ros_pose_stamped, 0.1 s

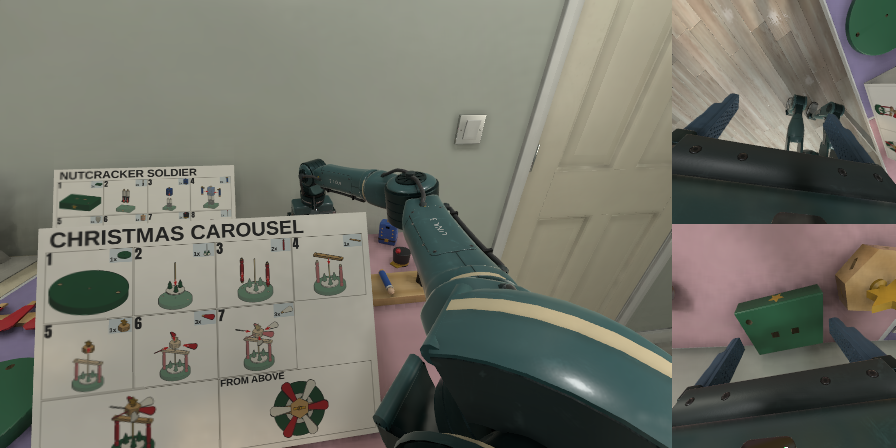R 577 -569 50, 22 -13 -97, 51 86 0, 110. L 429 307 278, 0 0 -100, 0 -100 0, 110. Base. Head -52 25. Camera 87 -72 403, 56 -71 -42, -78 -62 0
right_pose: {position: {x: 0.5774, y: -0.5695, z: 0.0497}, orientation: {x: 0.264, y: 0.956, z: -0.035, w: 0.127}}
right_gripper: {position: 0.1100}
left_pose: {position: {x: 0.4292, y: 0.3069, z: 0.2780}, orientation: {x: -1.000, y: 0.000, z: 0.000, w: 0.000}}
left_gripper: {position: 0.1100}
base: {forward: 0.0000, left: 0.0000, turn_left: 0.000}
head: {pan: -0.902, tilt: 0.434}

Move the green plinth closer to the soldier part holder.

right_pose: {position: {x: 0.5797, y: -0.5708, z: 0.0417}, orientation: {x: 0.264, y: 0.955, z: -0.035, w: 0.128}}
left_pose: {position: {x: 0.4291, y: 0.3070, z: 0.2781}, orientation: {x: -1.000, y: 0.000, z: 0.000, w: 0.000}}
